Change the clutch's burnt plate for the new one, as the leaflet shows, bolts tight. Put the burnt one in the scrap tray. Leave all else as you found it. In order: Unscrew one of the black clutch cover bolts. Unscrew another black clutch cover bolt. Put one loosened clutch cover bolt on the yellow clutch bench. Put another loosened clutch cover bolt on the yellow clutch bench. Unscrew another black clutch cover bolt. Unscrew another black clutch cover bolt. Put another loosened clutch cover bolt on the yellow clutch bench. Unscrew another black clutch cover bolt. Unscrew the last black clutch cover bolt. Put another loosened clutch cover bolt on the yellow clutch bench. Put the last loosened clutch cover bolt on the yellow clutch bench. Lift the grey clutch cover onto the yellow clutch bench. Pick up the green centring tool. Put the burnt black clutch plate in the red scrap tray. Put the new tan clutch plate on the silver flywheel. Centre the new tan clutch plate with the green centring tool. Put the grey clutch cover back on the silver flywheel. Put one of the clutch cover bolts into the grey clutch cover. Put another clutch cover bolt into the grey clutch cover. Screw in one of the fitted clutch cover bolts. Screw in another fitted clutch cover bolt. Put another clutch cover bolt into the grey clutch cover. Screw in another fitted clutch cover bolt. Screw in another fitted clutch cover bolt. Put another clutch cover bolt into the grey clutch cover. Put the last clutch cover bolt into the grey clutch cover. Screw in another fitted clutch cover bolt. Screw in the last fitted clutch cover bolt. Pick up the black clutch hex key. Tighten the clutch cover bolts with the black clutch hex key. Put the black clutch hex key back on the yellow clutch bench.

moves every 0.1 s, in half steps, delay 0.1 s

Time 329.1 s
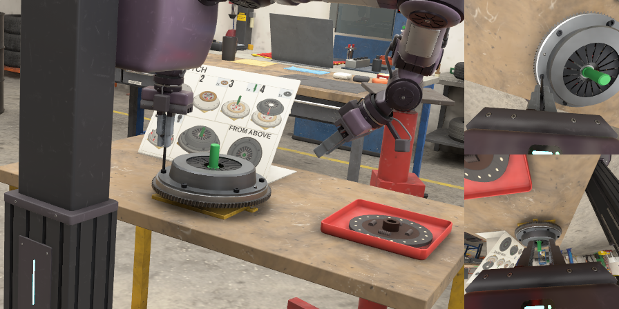C514 R553579586441571539445500417030e571494494 L469593630500600500596500472006e417491670

L497498500502528499500
L497498500502520499500
L497498500500510497500
hold
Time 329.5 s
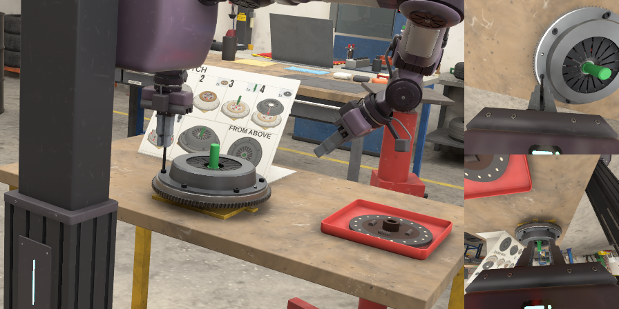C514 R553579586441571539445500417030e571494494 L469593630499600501593501463006e418491670

hold
L497498500500518497500
L497498500500528497500
L497498500500522497500
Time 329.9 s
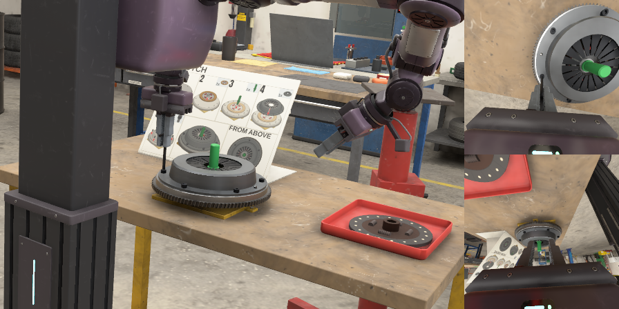C514 R553579586441571539445500417030e571494494 L469593630500600501589501455007e417490670

hold
hold
L497498500499494498500e500496500
L499498498499482498500e500498500
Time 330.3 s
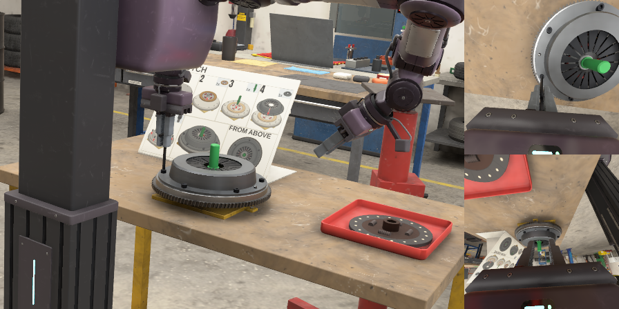C514 R553579586441571539445500417030e571494494 L469593630500600501590501456006e418490670

L499498498500478497500
L499498498500478497500
L499498498499476498500
L499496498500474500500
